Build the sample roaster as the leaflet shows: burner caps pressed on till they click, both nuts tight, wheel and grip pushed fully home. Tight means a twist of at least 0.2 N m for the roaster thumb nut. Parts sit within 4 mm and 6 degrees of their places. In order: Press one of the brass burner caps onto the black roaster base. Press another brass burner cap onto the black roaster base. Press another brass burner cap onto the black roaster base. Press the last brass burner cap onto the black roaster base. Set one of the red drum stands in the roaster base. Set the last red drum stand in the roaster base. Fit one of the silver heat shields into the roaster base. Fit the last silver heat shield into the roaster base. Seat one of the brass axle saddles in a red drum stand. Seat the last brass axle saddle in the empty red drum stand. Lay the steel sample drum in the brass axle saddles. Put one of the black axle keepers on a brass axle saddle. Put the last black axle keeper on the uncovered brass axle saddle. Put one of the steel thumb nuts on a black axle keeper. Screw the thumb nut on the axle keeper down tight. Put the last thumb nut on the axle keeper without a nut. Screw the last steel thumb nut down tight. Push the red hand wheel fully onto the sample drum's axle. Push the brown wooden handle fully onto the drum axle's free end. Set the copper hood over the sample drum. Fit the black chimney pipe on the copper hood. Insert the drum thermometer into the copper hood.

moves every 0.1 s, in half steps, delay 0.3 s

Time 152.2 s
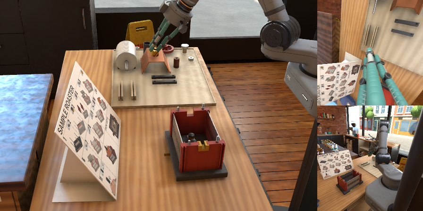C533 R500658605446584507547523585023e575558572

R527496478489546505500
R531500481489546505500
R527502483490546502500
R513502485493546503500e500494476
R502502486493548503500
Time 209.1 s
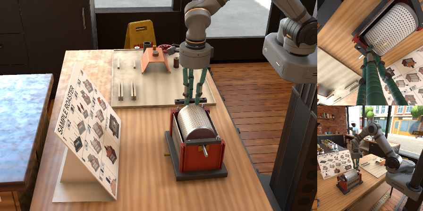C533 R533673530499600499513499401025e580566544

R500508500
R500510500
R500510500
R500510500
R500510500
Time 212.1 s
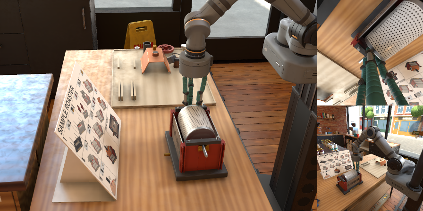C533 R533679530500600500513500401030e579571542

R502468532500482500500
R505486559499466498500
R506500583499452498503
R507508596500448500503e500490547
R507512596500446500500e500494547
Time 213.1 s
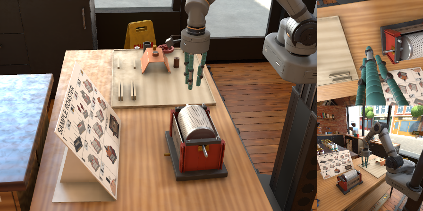C533 R536673564499600499572500431033e582563561

R509518595500444500503
R508518598501444502500
R507516596501444502500
R507516596502444499500
R510518597502444499500
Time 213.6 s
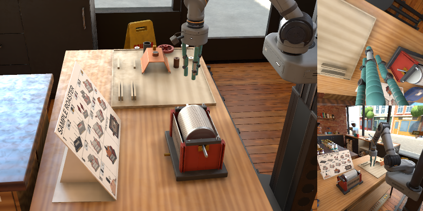C533 R538678591500600499597500478036e578563576

R510518597500444500500
R508516598501444502500
R507516596501444502500
R509516595500444500503e489522562
R509518595500444500500e490526564
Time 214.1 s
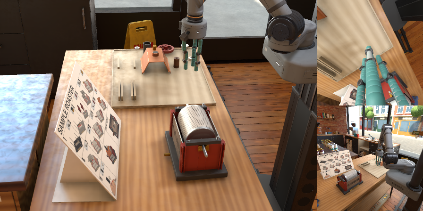C533 R541683618500600500595500531036e573567594

R508518598501444502500
R507518596501444502500
R508518598501444502500
R507518596501444502500
R509518595503444501500
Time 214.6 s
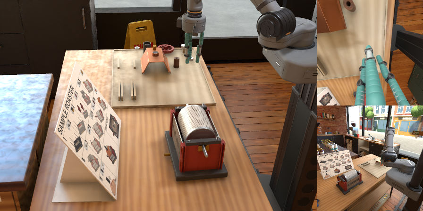C533 R543688645500600499566501575039e570573613

R510518597503444501500
R510520597501444502503
R508522598501444502500
R507522596501446502500
R507522585501452502500
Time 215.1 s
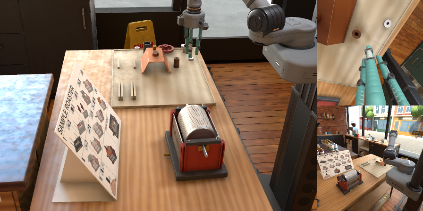C533 R546693672501600499517501598040e568581634

R507522567501460502500
R505522544503472501500
R501522526504484503500
R499518512
R499510503
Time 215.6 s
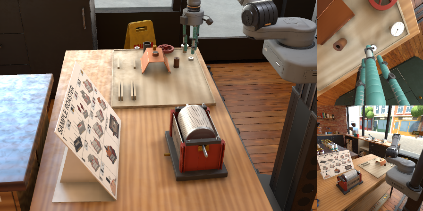C533 R548699692501600499478501598042e568589650

R500506500500500500500
hold
hold
hold
R502510499e502510495
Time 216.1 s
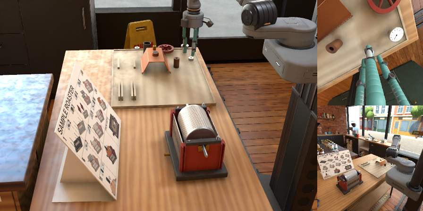C533 R548702694500600500473500596042e568592653

R504520498
R504530498502500499500
R503534501
R500528500
R500516500
R500506500
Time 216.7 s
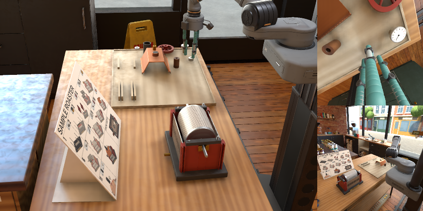C533 R548706694500600500473500596042e568595653

hold
hold
R500500500500500500474
hold
hold
hold
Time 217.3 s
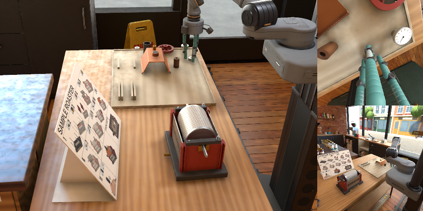C533 R548711694500600500473500596042e567598654

hold
hold
hold
hold
hold
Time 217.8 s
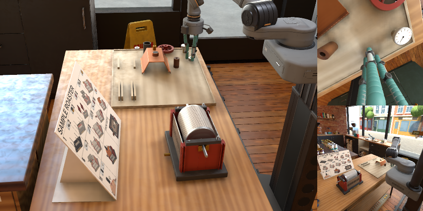C533 R548711694500600500473500596025e567598654

hold
R500492500
R500482496500498500500
R500472476500488500500
R499466454500478500500
R497464427500464500500
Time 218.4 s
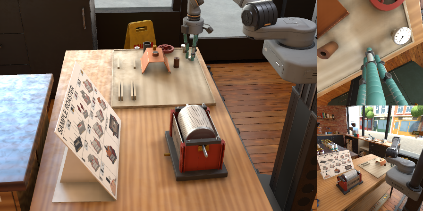C533 R548709694500600500473500596025e568596653

R497466409499454498500
R497468400499450498500
R498470397497448499500
R498472397497448499500
R497472400499450498500
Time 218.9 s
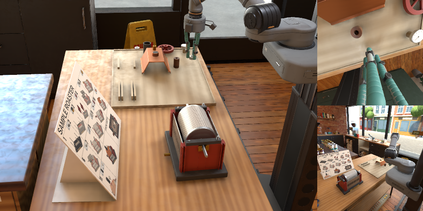C533 R548699673499600501441498581025e568583637

R497472398499450498500
R498474397497448499500e507466426
R498476397497448499500e509470425
R497474400499448498500e508474423
R497474400499450498500e511472424
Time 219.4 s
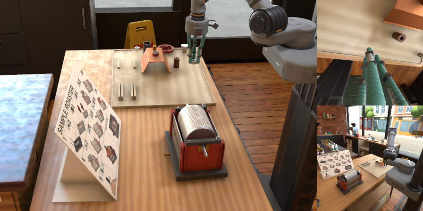C533 R547692645499600501409499542025e570571616

R497474398499450498500
R497476398499448498500
R497474398497448499500
R497474398497448499500
R497474398497448499500
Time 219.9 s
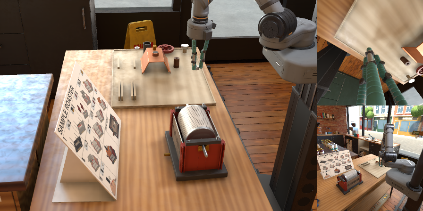C533 R546685616500600501400500494025e573563594

R498474397499448498500
R498474397498450501500
R497476398498450501500
R497476398497448499500
R497476398497448499500
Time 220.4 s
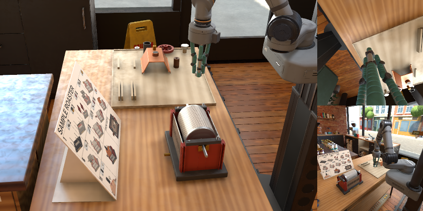C533 R545677588500600501416500446025e580557575

R495476399498450501500
R497476400498450501500
R497478398497448499500
R496480396497448499500
R496484401498450501500e511508453
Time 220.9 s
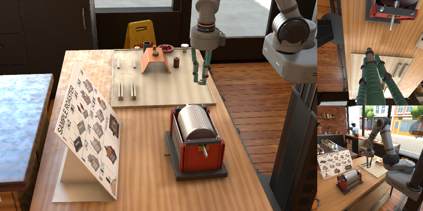C533 R545671559500600501451501413025e586555560

R497492413498456501500
R499504432498466501500
R497518464498482501500
R496526491498494501500
R499522503
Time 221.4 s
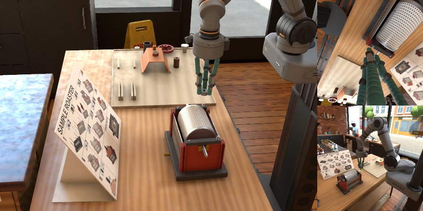C533 R544668534500600501493501400024e587557548

R501512502
R500504500
R500502500
hold
hold
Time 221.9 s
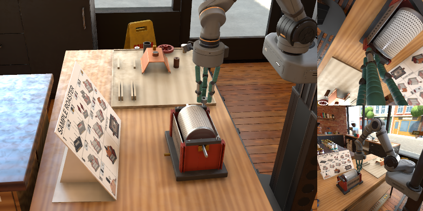C533 R544672533499600500496500400024e585558546

hold
R500500500
R500502500499500498500
R498504501
R498506501
R500508500
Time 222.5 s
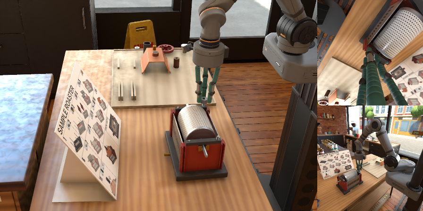C533 R544673533500600500496500400024e584559546

R502508499
R500508500
R500508500
R500508500
R500506500
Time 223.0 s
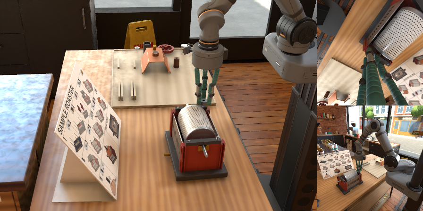C533 R544675533500600500496500400024e583559546

R500506500
R500506500
R500500500
hold
hold
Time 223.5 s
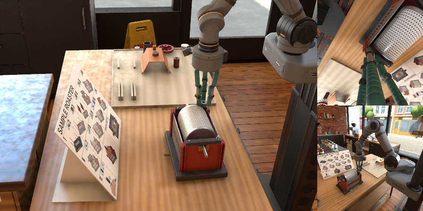C533 R544676533500600500496500400024e582560546

hold
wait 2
R500500500502550499500
R500500500502598499500
R500500500502614499500
R500500500502614499500
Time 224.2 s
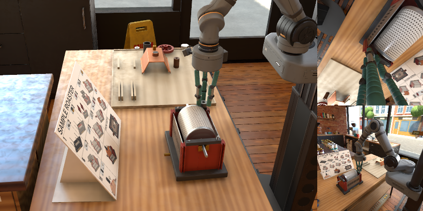C533 R544676533500600500491500400024e582560546

R500500500502614499500
R500500500502614499500
R500500500500614500500e510510498
R500500500500614500500
R500500500503614501500
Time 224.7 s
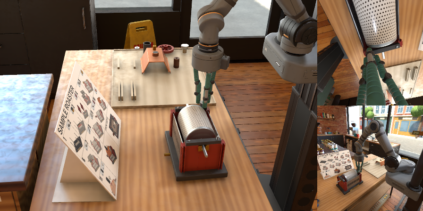C533 R544676533501600500407501462024e584561545

R500500500502614499500
R500500500502614499500
R500500500502614499500
R500500500501614502500
R500500500501616502500e513510499
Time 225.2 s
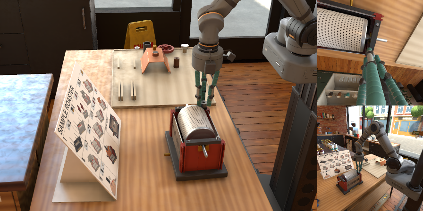C533 R544676533501600500424500565024e585563544

R500500500502616499500
R500500500502614499500
R500500500502614499500
R500500500502616499500
R500500500503614501500
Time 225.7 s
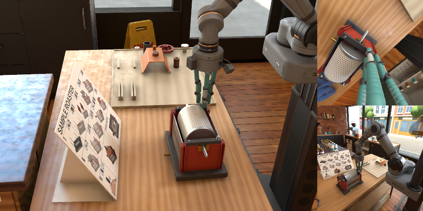C533 R544676533501600500524500597024e587565544

R500500500503614501500
R500500500503614501500
R500500500501614502500e511512499
R500500500503614501500
R500500500503616501500
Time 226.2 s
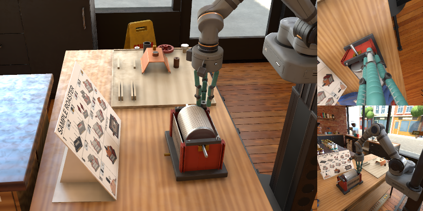C533 R544676533501600500597499522024e588566544

R500500500502616499500
R500500500500608500500
R500500500500576500500
R500500500502544499500
R500500500502528499500
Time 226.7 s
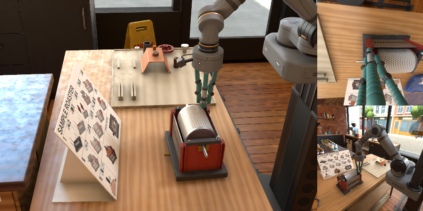C533 R544676533500600500564500423024e590568544

R500500500500526500500
R500500500500526500500
R500500500500526500500
R500500500500524500500
R499500498500524500500e511518499
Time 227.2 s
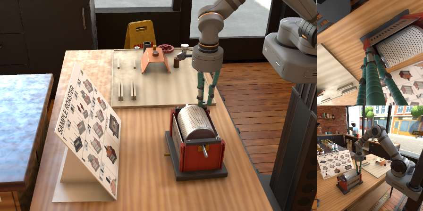C533 R544676533500600500532500405024e590568544

R499500498500524500500
hold
R500502500500504500500
hold
hold
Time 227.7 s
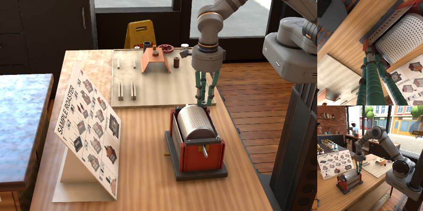C533 R544676533500600500508500400024e591571544

R500502500500500500510
R500502500500500500505
hold
hold
R499498498500492500500
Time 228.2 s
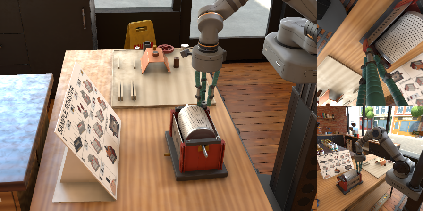C533 R544677533500600500506500400028e592572544

R499494498500450500500
R500490500498406501500e504494500
R501490502498388501500e505498502
R501492502498384501500
R500496500498384501500
